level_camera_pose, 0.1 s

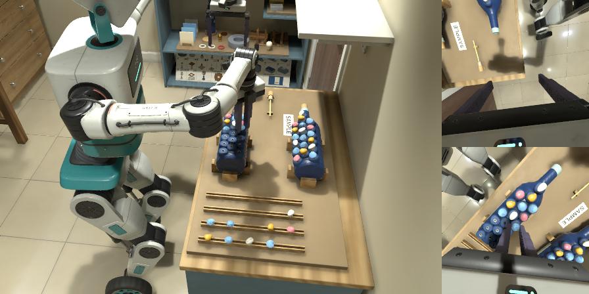R 73 828 965, 0 100 0, 86 0 51, 22. L 26 734 1360, 0 100 0, -99 0 11, 128. Base. Camera 988, 0 69 72, 100 0 0
R518707491500600500586500551022 L507684590500600500401500511128 B500500500

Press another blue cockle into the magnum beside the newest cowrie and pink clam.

R518709492501600500586499551000
